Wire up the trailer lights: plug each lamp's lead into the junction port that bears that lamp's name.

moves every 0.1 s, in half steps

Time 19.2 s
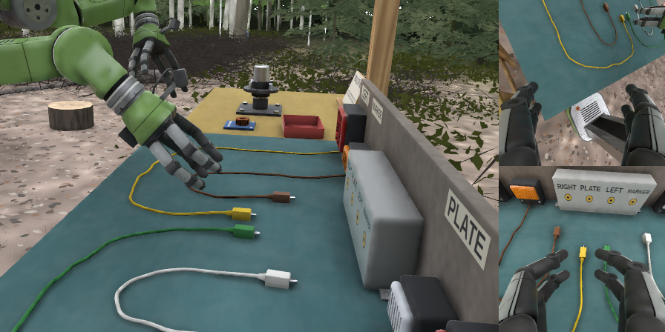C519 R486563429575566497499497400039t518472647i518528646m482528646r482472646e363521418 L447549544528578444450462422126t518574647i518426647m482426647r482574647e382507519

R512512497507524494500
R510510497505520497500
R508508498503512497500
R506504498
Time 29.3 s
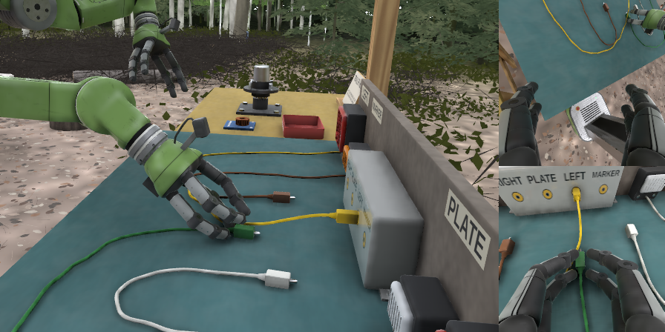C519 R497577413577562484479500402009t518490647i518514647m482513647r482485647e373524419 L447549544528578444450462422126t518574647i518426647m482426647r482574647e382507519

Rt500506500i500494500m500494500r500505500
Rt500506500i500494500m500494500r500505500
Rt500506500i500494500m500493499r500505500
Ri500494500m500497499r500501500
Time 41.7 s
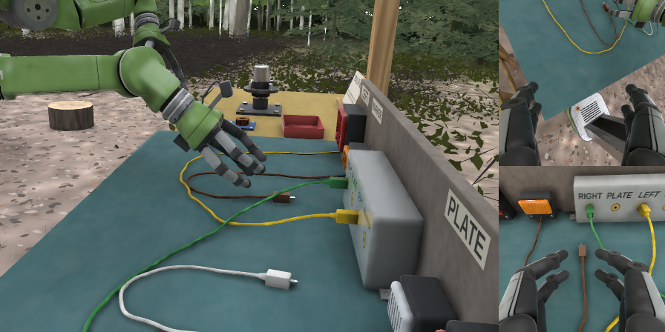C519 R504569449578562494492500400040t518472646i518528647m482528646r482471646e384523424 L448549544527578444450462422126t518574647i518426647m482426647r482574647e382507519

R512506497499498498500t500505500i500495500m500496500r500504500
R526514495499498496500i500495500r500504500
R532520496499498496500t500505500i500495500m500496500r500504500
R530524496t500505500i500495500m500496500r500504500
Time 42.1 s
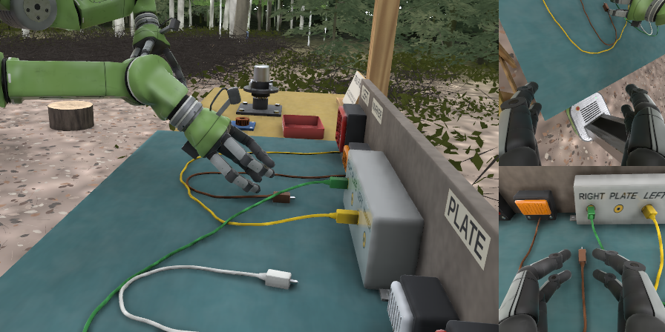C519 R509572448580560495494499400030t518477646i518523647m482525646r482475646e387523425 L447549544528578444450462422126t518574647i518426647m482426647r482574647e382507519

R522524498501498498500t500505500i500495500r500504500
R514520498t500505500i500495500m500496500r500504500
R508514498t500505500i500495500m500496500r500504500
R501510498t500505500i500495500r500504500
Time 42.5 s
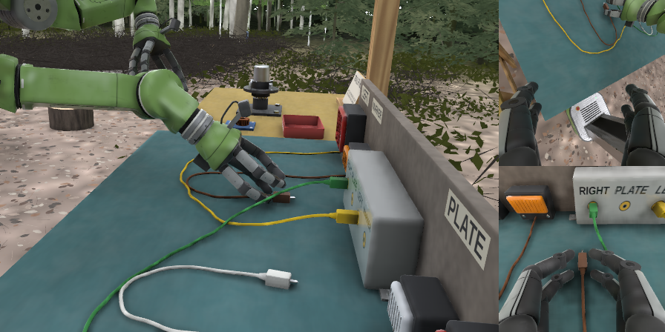C519 R513576448580560496495500400020t518483646i518518647m482521646r482479646e391523426 L448549544528578444450462422126t518574647i518426647m482426647r482574647e382507519

R499504498t500505500i500495500m500496500r500504500
Rt500505500i500495500r500504500
Rt500505500i500495500m500496500r500504500
Rt500504500i500495500m500496500r500504500
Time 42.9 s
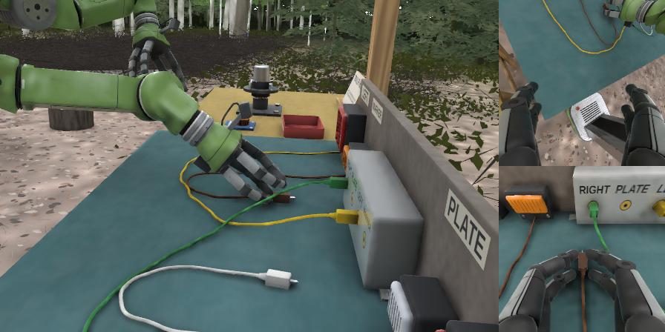C519 R513577448580559496495500400006t518489646i518512647m482517646r482483646e392523426 L447549544528578444450462422126t518574647i518426647m482426647r482574647e382507519

Rt500505500i500495500r500504500
Rt500504500i500495500m500496500r500504500
Rt500504500i500495500m500496500r500505500
Rm500496500r500505500
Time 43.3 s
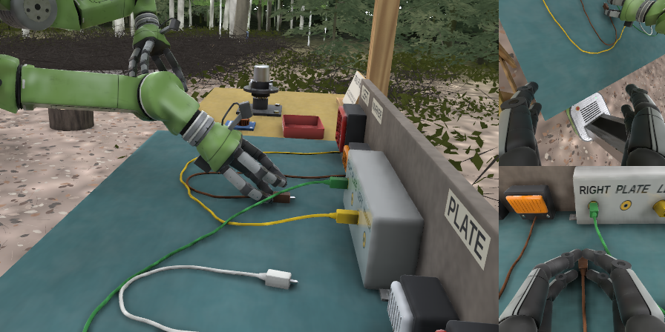C519 R513577448580559496495500400000t518494647i518508647m482513646r482486647e392523426 L447549544528578444450462422126t518574647i518426647m482426647r482574647e382507519

R497502497m500496500r500505500
Rm500496501r500506500
Rm500496501r500506500
Rm500495500r500506500
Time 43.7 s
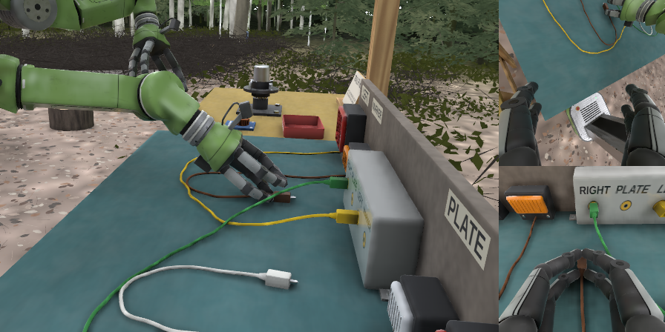C519 R514577448580559496495500400000t518494647i518507648m482510647r482489647e392523426 L447549544528578444450462422126t518574647i518426647m482426647r482574647e382507519

Rt500504498i500493497m500496498r500505498
Rt500517491i500474486m500477487r500524487
R497502497t500531480i500457468m500459470r500542469
R499488498t500540467i500448447m500449450r500552450
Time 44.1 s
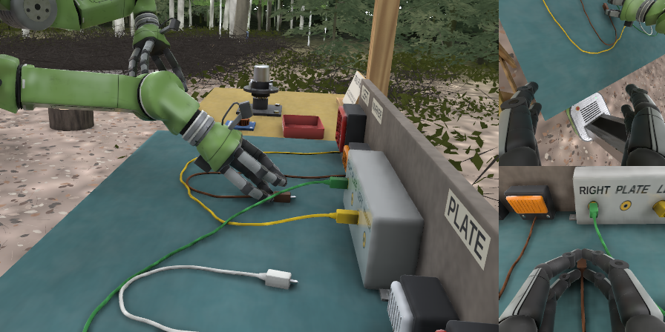C519 R513577448580559496495500400000t518496646i518505647m482509647r482491647e392523426 L447549544528578444450462422126t518574647i518426647m482426647r482574647e382507519

R503472495
R510450489t500538468
R511440478i500448448
R511444458
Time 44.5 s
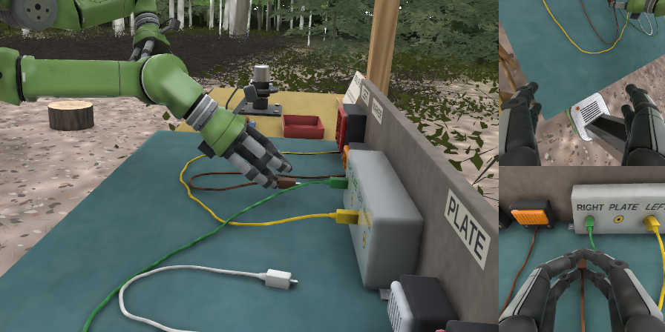C519 R515568446580560496495500400000t518497645i518506647m482509647r482491647e392521426 L447549544527578444450462422126t518574647i518426647m482426647r482574647e382507519

R509458433500502500500
R507474417
R503488410
R500496409
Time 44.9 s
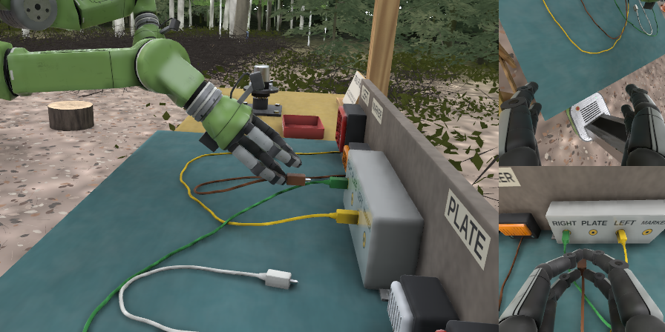C519 R517562430580560496494500400000t518497645i518506647m482509647r482491647e391520422 L447549544528578444450462422126t518574647i518426647m482426647r482574647e382507519

R502494408500502500500
R502494408
R503496410
R501498411499502498500
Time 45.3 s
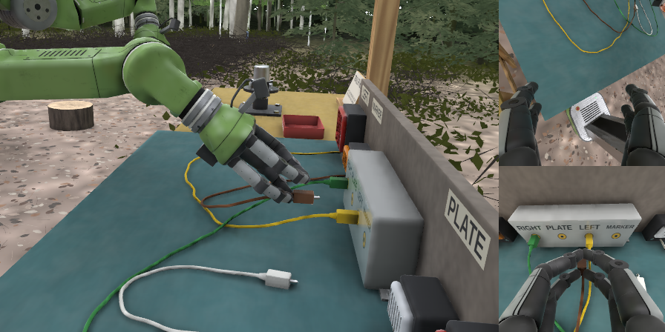C519 R518561410580560495494500400000t518497645i518506647m482509647r482491647e391520418 L447549544528578444450462422126t518574647i518426647m482426647r482574647e382507519

R503498412
R512506420498502501500
R522514434
R526522460500502500500
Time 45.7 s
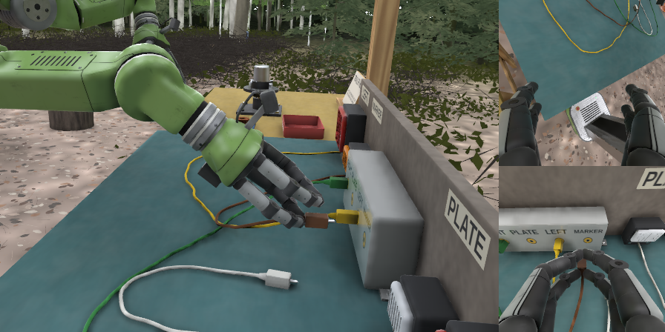C519 R521563393580560494493500400000t518497645i518506647m482509647r482491647e396519414 L447549544528578444450462422126t518574647i518426647m482426647r482574647e382507519

R524522483
R513512494
R502502499
hold
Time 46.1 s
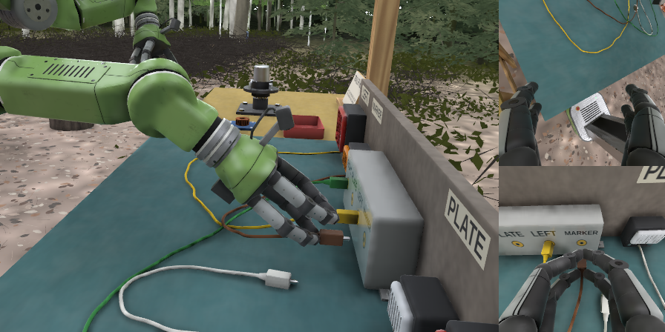C519 R525566390580560494492500400000t518497645i518506647m482509647r482491647e400519412 L448549544527578444450462422126t518574647i518426647m482426647r482574647e382507519

hold
hold
hold
R510500497
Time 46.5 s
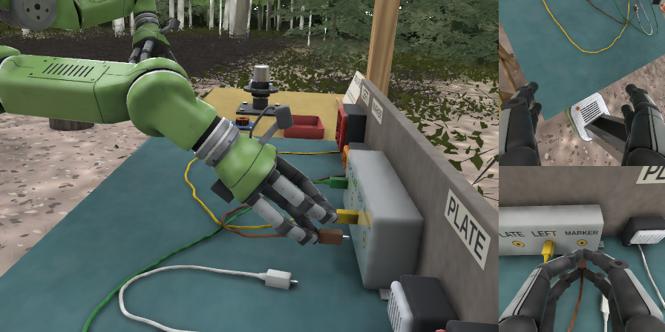C519 R525566391580560494492500400000t518497645i518506647m482509647r482491647e400519412 L447549544528578444450462422126t518574647i518426647m482426647r482574647e382507519

R520500497500502500500
R520498499
R514498498
R512496499
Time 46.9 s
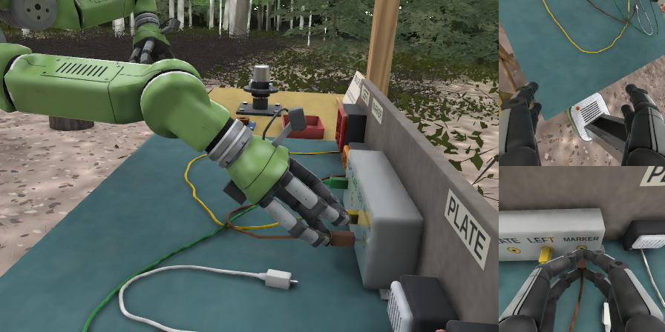C519 R529566390580560493491500400000t518497645i518506647m482509647r482491647e405518412 L448549544527578444450462422126t518574647i518426647m482426647r482574647e382507519

R510496499
R512496499
R516496498
R524494498
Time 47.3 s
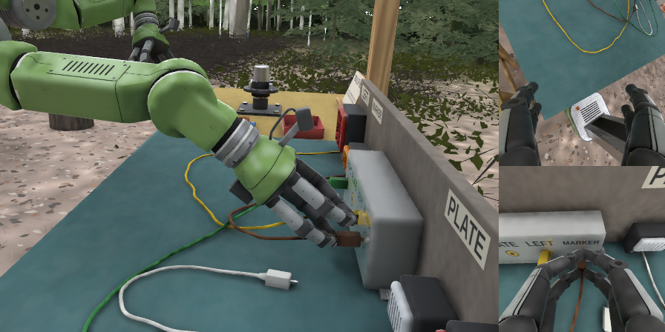C519 R531566390579560493491500400000t518497645i518506647m482509647r482491647e407517411 L447549544528578444450462422126t518574647i518426647m482426647r482574647e382507519

R528492497
R522492498
R518494497
hold
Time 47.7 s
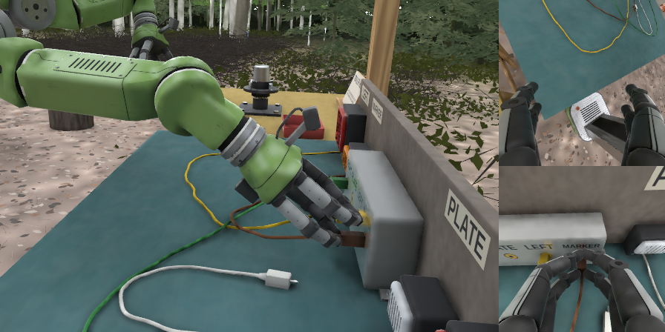C519 R532566390579561493492500400000t518497645i518506647m482509647r482491647e409516411 L447549544528578444450462422126t518574647i518426647m482426647r482574647e382507519

hold
R506496498
R496498499
R496498499
R496498501
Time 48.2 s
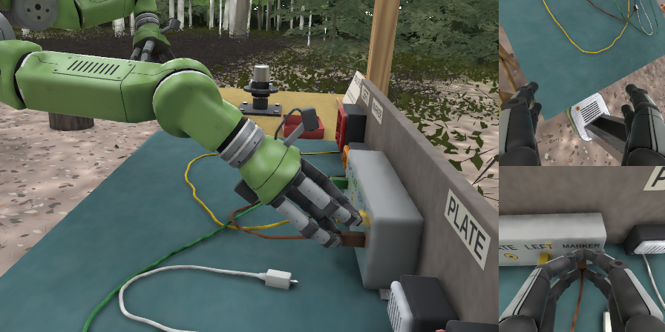C519 R532566390580560493491500400000t518497645i518506647m482509647r482491647e408516411 L448549544527578444450462422126t518574647i518426647m482426647r482574647e382507519

hold
hold
R500498500t500536470i500449449m500449451r500551451
R502498499t500525482i500460467m500460468r500540468
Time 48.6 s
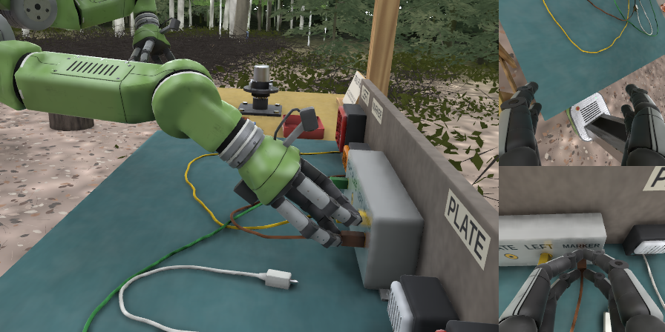C519 R532566390580560493491500400000t518497645i518506647m482509647r482491647e408516411 L447549544528578444450462422126t518574647i518426647m482426647r482574647e382507519

R500500500t500498496i500492491m500490491r500510491
R496498499t500477501i500519499m500516499r500485499
R484490500t500477502i500523501m500520500r500480500
R468482503m500523501r500477501
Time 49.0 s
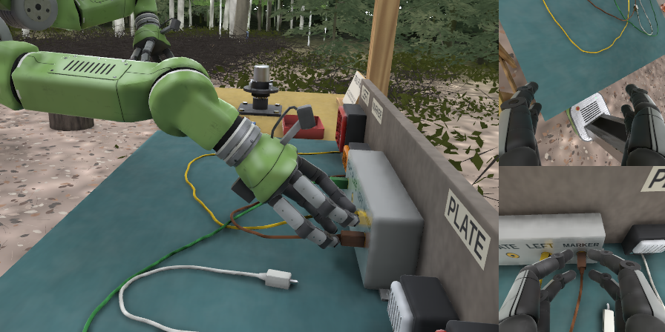C519 R531565390580560493491500400027t518477646i518520646m482522646r482478646e406517411 L448549544527578444450462422126t518574647i518426647m482426647r482574647e382507519

R446478500m500512501r500488501e451518509
R430478494500502500500t500497500m500503500r500497500e437522511
R415490485501506502500
R409502479501508502500
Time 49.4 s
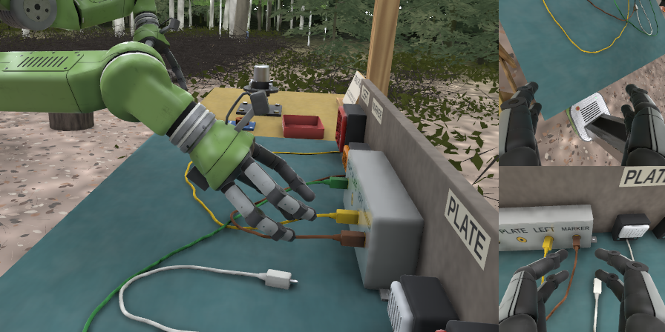C519 R515562388579560491489500401040t518472647i518528647m482529646r482471646e393521413 L447549544528578444450462422126t518574647i518426647m482426647r482574647e382507519

R415518477501508502500
R426526478501508502500
R446528483501508502500
R461526488499508502500
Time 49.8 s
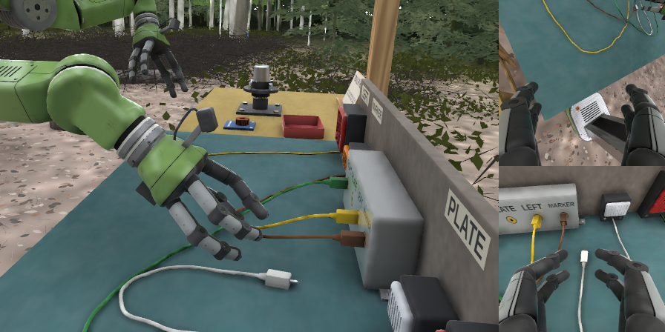C519 R502567384578561487484500401040t518472647i518528647m482528646r482472646e380523416 L447549544528578444450462422126t518574647i518426647m482426647r482574647e382507519

R480516493
hold
hold
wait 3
R496496501
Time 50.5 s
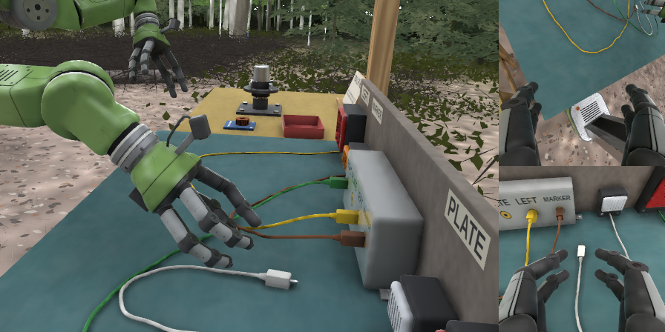C519 R499569383577562485482499402040t518472647i518528647m482528646r482472646e378523417 L447549544528578444450462422126t518574647i518426647m482426647r482574647e382507519

hold
hold
hold
R514506498501506498500t500506500i500494500m500496501r500504501
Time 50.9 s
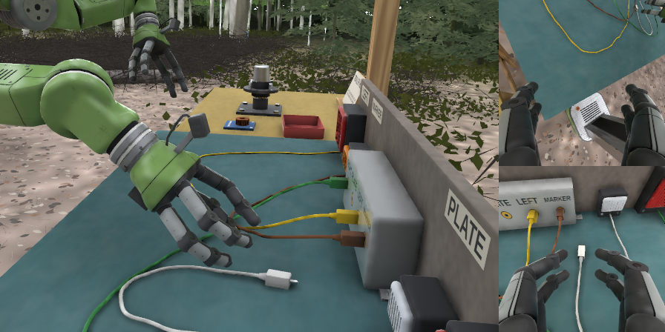C519 R499569383577562485481500402040t518472647i518528647m482528646r482472646e378523417 L447549544528578444450462422126t518574647i518426647m482426647r482574647e382507519

R529516499501510498500
R532522497499510498500r500505501
R528524497499508496500t500506500i500494500m500495500r500506500
R522522498t500505500i500494500m500494500r500506500
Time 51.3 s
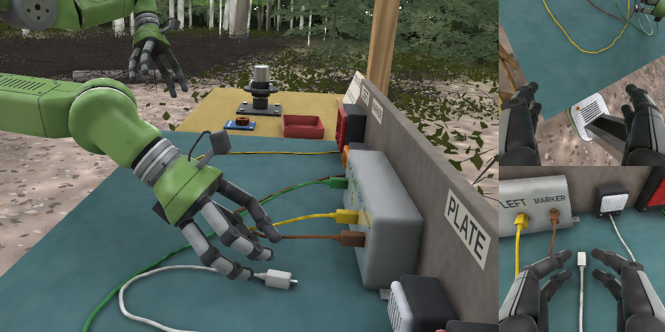C519 R507574383577560480475500403025t518480647i518521647m482523647r482477647e384524416 L448549544527578444450462422126t518574647i518426647m482426647r482574647e382507519

R514522498500502500500t500505500i500494500m500494500r500507500
R507516496500502500500t500505500i500494500m500494500r500506500
R503510497t500505500i500494500m500494500r500506500
Rt500505500i500494500m500494500r500507500
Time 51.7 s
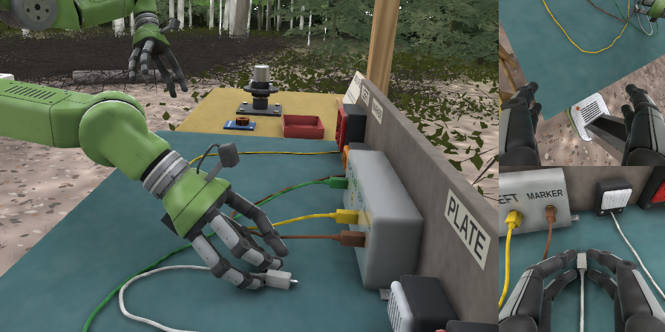C519 R509577382577560479474500404012t518486647i518514647m482516647r482484647e387524415 L447549544528578444450462422126t518574647i518426647m482426647r482574647e382507519

R498502501t500505500i500494500m500494500r500506500
Rt500505500i500494500m500494500r500507500
Rt500505500i500494500m500494500r500507499
Rt500505500i500494500m500494500r500507499
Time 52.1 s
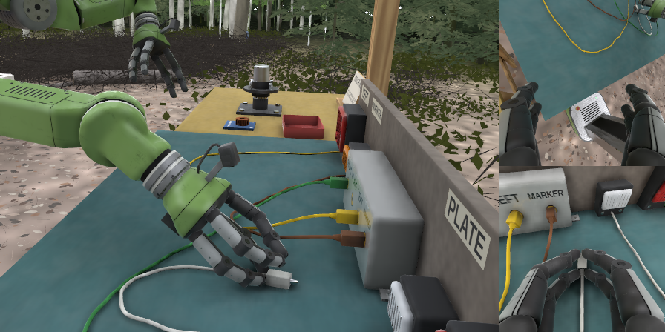C519 R509577382577560479474500403000t518492647i518507647m482511647r482490648e387524415 L447549544528578444450462422126t518574647i518426647m482426647r482574647e382507519

Rt500505500m500497500r500504499
Rt500510495i500485492m500484492r500517492
Rt500525485i500464476m500463477r500538476
Rt500536472i500451454m500450456r500551455
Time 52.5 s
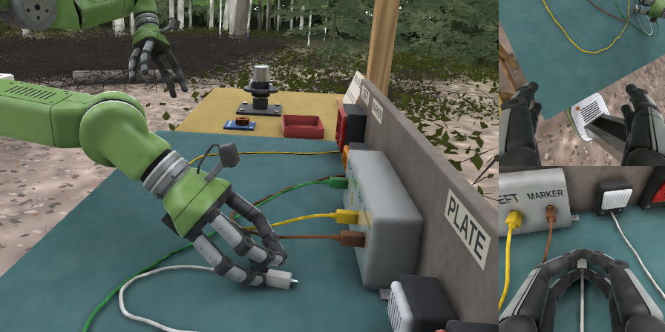C519 R509577382577560479474500403000t518496646i518504646m482509647r482491647e387524415 L447549544528578444450462422126t518574647i518426647m482426647r482574647e382507519

Rt500538469i500449449m500447449r500554448
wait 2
R499488498
R502472499
R509452504500498500500
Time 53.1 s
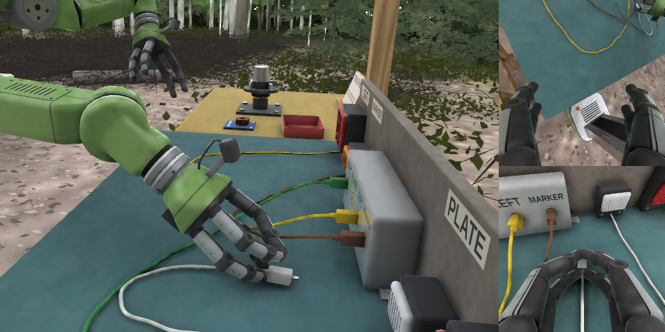C519 R509574382577560479474500403000t518496645i518505646m482509647r482491647e387523415 L448549544527578444450462422126t518574647i518426647m482426647r482574647e382507519

R514442515500496500500
R520444536500494500500
R522454558500492500500
R522470575500492500500
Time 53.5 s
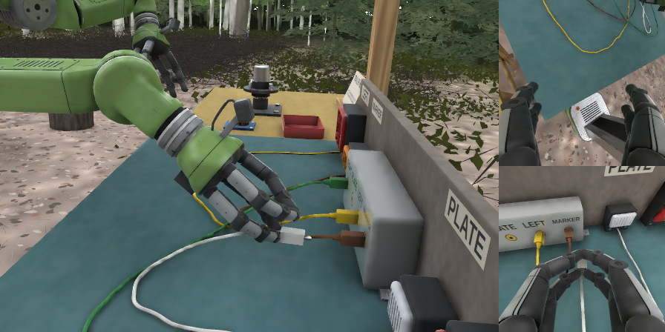C519 R513563390578560482478500402000t518496645i518505646m482509647r482491647e389521416 L447549544528578444450462422126t518574647i518426647m482426647r482574647e382507519

R522486581500490500500
R520494584500490500500
R520494584501490498500
R520496584501490498500
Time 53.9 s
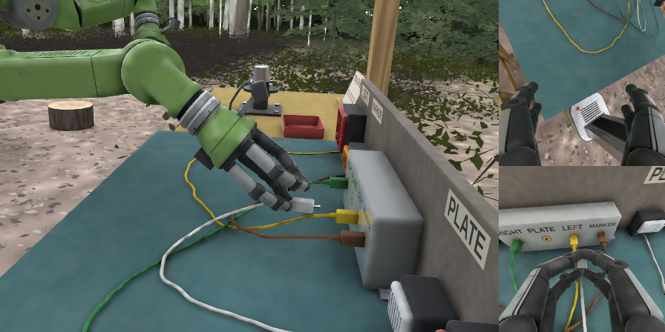C519 R518561408579560488484500401000t518496645i518505646m482509647r482491647e391520418 L447549544527578444450462422126t518574647i518426647m482426647r482574647e382507519

R522498581500492500500
R529506571500492500500
R533514555502492499500
R533522530
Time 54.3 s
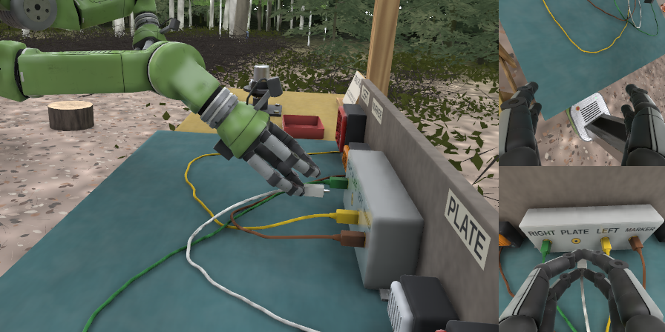C519 R524563423580560492490500400000t518496645i518505646m482509647r482491647e398519421 L447549544528578444450462422126t518574647i518426647m482426647r482574647e382507519

R527520509500498500500
R513512501500498500500
hold
hold
